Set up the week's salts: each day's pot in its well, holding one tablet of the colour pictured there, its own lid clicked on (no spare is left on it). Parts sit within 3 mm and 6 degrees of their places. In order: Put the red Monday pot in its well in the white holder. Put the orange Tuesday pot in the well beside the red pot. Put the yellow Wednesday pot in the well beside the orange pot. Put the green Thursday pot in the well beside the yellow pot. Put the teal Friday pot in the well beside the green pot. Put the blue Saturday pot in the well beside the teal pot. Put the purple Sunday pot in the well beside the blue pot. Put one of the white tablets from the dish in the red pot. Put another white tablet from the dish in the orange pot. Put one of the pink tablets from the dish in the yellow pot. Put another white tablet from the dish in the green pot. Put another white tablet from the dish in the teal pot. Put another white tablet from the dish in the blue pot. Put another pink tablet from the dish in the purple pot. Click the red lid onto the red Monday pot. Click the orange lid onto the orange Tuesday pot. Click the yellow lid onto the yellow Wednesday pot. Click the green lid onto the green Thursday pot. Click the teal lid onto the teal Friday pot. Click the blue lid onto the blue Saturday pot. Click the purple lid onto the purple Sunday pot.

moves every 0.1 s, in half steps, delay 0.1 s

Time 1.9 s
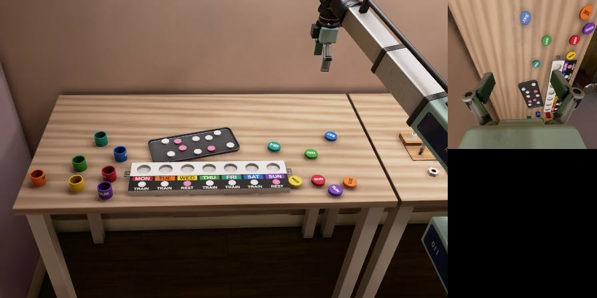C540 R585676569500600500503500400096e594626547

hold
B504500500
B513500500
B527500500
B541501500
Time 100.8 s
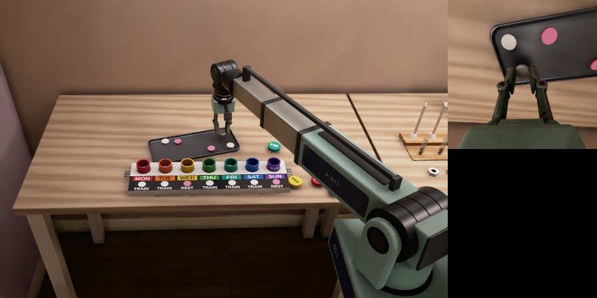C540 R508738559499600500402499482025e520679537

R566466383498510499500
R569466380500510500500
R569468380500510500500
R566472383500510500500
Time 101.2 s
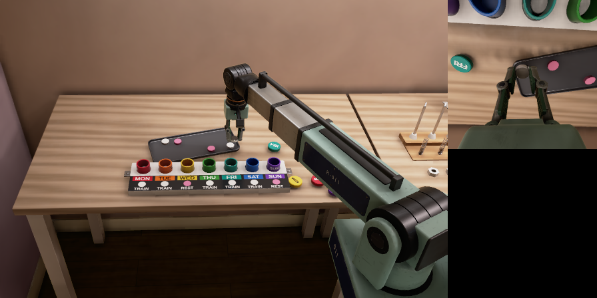C540 R518732542500600500401500487025e530674520

R563478391500510500500
R553490409498510499500
R541500430498510499500
R526506457
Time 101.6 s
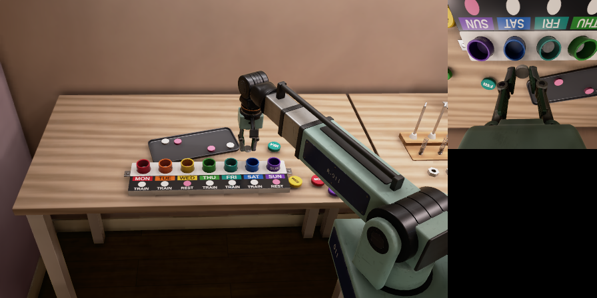C540 R528728525500600500400500493025e540671502

hold
hold
hold
hold
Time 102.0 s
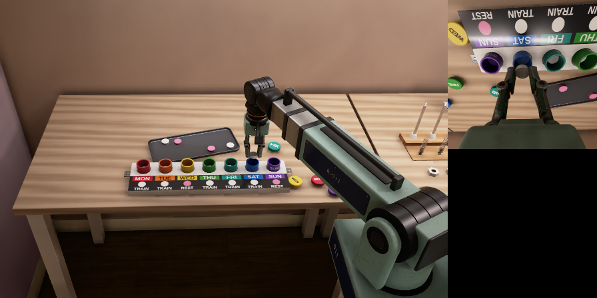C540 R531729519500600500400500496025e543672497

R500522500
R500540500
R499544502
R499532502500500500513
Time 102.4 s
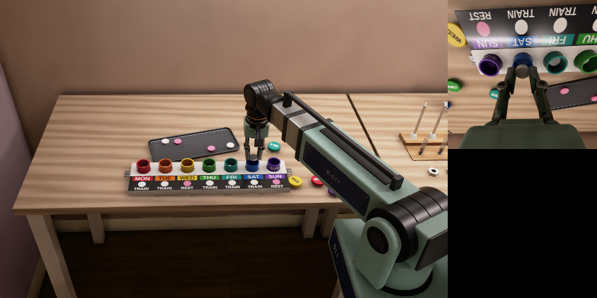C540 R531732519500600500400500496025e543674497

hold
hold
hold
hold
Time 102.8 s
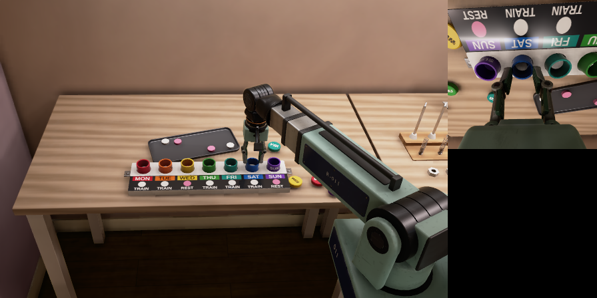C540 R531735519500600500400500496038e543677497

hold
R498498499
R494486498
R483472499
R456472497
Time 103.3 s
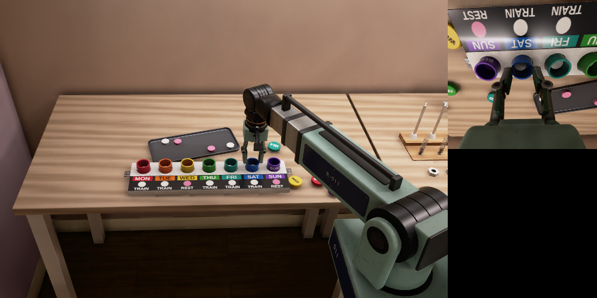C540 R531735519500600500400500496038e543676497

R430484496500500500484
R424502497
R434520497
R459534499
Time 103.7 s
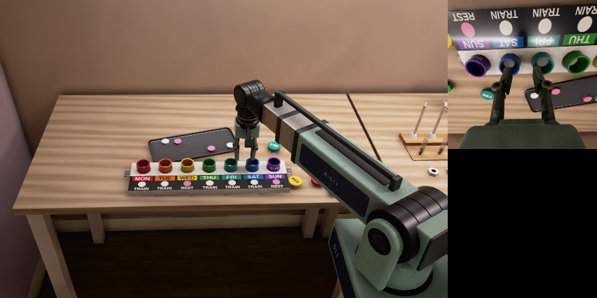C540 R523732519500600500400500495037e536674497

R478544498
R493548499
R497546500
R500536500
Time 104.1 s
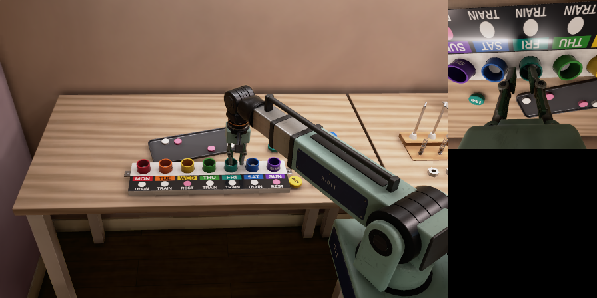C540 R518737519500600500400500496022e531679498

R500522500
R504512501
R507506501
R507506501
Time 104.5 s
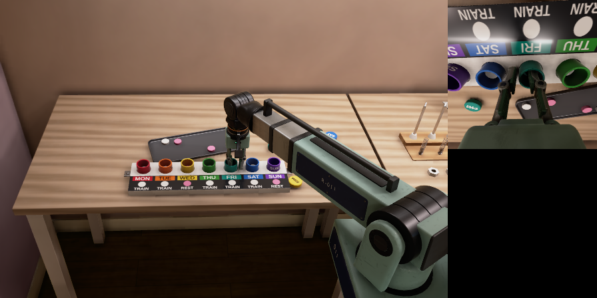C540 R518742519500600500400500496022e531682498

hold
hold
hold
R502466501
